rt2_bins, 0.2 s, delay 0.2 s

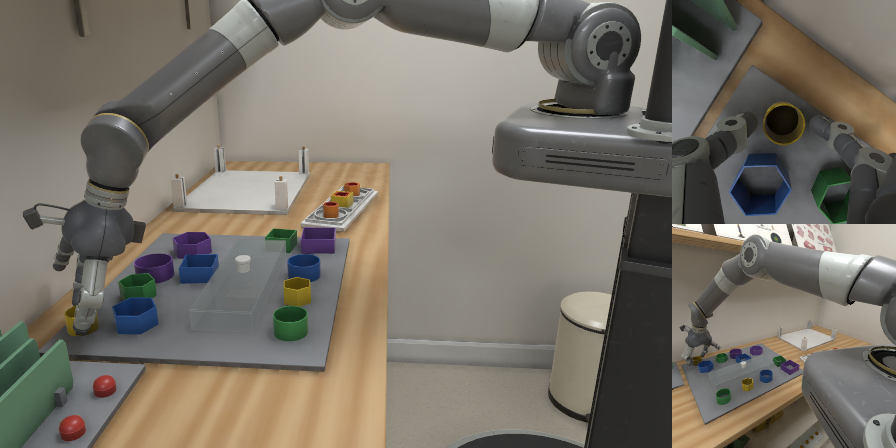R 702 496 49, 24 23 -94, 79 -61 5, 56, tips 0 -40 176, 30 124 157, 0 38 178, -30 124 157. Camera -11 1010 472, 43 -83 -35, -89 -46 -1

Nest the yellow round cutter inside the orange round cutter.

0 128 128 128 128 128 128 177 128 132 128 128 128 128 128 125 128 128 128 128
